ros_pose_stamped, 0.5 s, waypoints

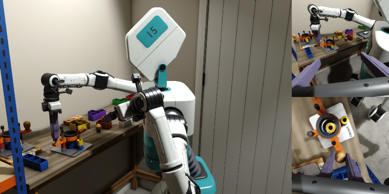R 551 -49 956, 0 0 -100, -43 90 0, 32. L 236 232 1148, 32 -83 -46, -89 -43 16, 128. Base. Camera 234 1264 1515, -8 -96 -28, -100 8 0
right_pose: {position: {x: 0.5512, y: -0.0490, z: 0.9559}, orientation: {x: 0.222, y: -0.975, z: 0.001, w: 0.001}}
right_gripper: {position: 0.0318}
left_pose: {position: {x: 0.2361, y: 0.2317, z: 1.1479}, orientation: {x: 0.746, y: -0.418, z: 0.398, w: 0.334}}
left_gripper: {position: 0.1280}
base: {forward: 0.0000, left: 0.0000, turn_left: 0.000}

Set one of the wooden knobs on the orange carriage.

right_pose: {position: {x: 0.5506, y: -0.0506, z: 0.9436}, orientation: {x: 0.226, y: -0.974, z: 0.001, w: 0.001}}
right_gripper: {position: 0.0218}
base: {forward: 0.0000, left: -0.0001, turn_left: 0.000}
